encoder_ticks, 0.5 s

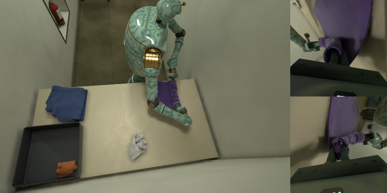R joints 13 29 8 73 140 -149 -165, 341 -320 43, -23 80 -55, -54 37 76, 12. L joints 54 16 -110 102 -1 -33 -56, 296 -140 46, 23 -82 -52, 48 57 -67, 5. Torso joints 385. Base. Camera 20 -831 1186, 3 43 -90, 99 14 10
2192,2383,2140,2878,3642,349,172,12,2664,2227,801,3208,2033,1673,1410,5,385,0,0,2048

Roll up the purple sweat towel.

2243,2392,2112,2809,3626,369,216,8,2667,2217,824,3167,2069,1718,1441,3,385,0,0,2048
